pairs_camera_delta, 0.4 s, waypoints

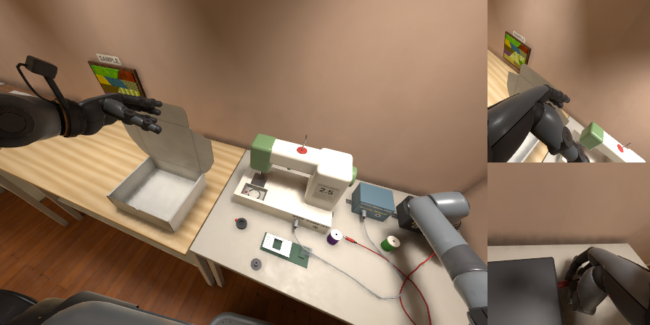R 675 280 687, 9 44 89, 50 76 -42, 0, tips 12 45 105, 25 55 110, 6 45 63, -14 43 56. L -201 -103 436, 85 16 50, 33 58 -75, 96, tips 17 13 122, 29 -106 123, 6 -107 125, -18 -107 121. Base. Camera 722, 0 -69 -72

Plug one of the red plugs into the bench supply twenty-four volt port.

R: position x=-4 y=-11 z=+8 rotation rx=+0.8 ry=-0.6 rz=-1.1 grip=+1 thumb thumb_x=+9 thumb_y=+18 thumb_z=-12 index index_x=-2 index_y=-26 index_z=-21 middle middle_x=+0 middle_y=-1 middle_z=+1 ring ring_x=+0 ring_y=+0 ring_z=+0 | L: position x=+0 y=-1 z=+3 rotation rx=-0.3 ry=+0.0 rz=+0.0 | base forward=+0 left=+0 turn_left=+0.0
